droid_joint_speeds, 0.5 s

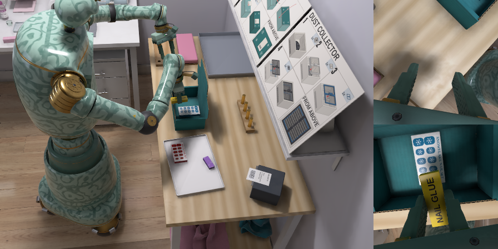R joints 66 6 -60 89 97 -137 111, 511 -3 109, 13 1 -99, 9 -100 1, 25. L joints 47 54 -31 114 110 -109 17, 488 261 153, 19 -33 -93, -86 -50 0, 50. Torso joints 267. Base. Camera 323 -1259 1348, 12 66 -74, 99 -13 4

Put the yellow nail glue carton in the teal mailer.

[0.05, -0.19, -0.05, -0.22, -0.09, 0.05, 0.16, 0.79, 0.00, 0.00, 0.00, 0.00, 0.00, 0.00, 0.00, 0.55, 0.001, 0.000, 0.000, 0.000]
